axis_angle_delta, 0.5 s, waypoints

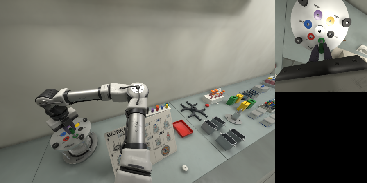R 660 210 241, 2 1 -100, 62 -78 0, 16. Base. Camera 254 -30 700, 78 -28 -56, -34 -94 0

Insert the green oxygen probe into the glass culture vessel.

position: -0.2 0.0 -3.2; rotation: 0.22 0.80 0.57 0.8; gripper: 0.0
base: 0.0 0.0 0.0
